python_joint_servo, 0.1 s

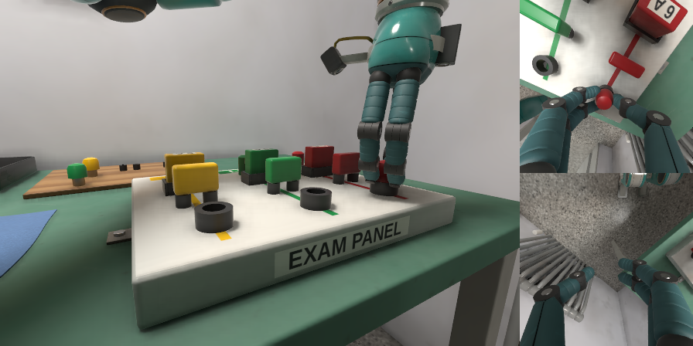R joints 150 98 -99 117 -65 95 139, 428 -304 161, 0 2 -100, 1 100 2, 34, tips 0 -26 145, 12 25 146, -12 25 147. L joints 123 33 -71 93 -84 97 63, 462 -47 57, -2 3 -100, 92 -40 -3, 14, tips 0 15 144, 12 -16 146, -12 -15 146. Torso joints 329. Base. Head 14 12. Camera 178 23 104, 95 24 -20, 25 -97 0
right.servo_j([2.622, 1.712, -1.722, 2.036, -1.126, 1.663, 2.428])
right.gripper.move(0.034)
right.move_thumb(0.000, -0.026, 0.145)
right.move_index(0.012, 0.025, 0.146)
right.move_middle(-0.012, 0.025, 0.147)
left.servo_j([2.150, 0.579, -1.237, 1.616, -1.464, 1.694, 1.104])
left.gripper.move(0.014)
left.move_thumb(0.000, 0.015, 0.144)
left.move_index(0.012, -0.016, 0.146)
left.move_middle(-0.012, -0.015, 0.146)
torso.move(0.329)
base.move(0.000, 0.000, 0.000)
head.move(0.249, 0.202)

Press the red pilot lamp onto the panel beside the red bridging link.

right.servo_j([2.622, 1.710, -1.722, 2.033, -1.126, 1.664, 2.426])
right.move_middle(-0.012, 0.025, 0.146)
left.servo_j([2.142, 0.575, -1.245, 1.615, -1.468, 1.688, 1.104])
left.gripper.move(0.000)
left.move_thumb(0.000, -0.014, 0.128)
left.move_index(0.012, 0.008, 0.135)
left.move_middle(-0.012, 0.009, 0.134)
head.move(0.247, 0.202)
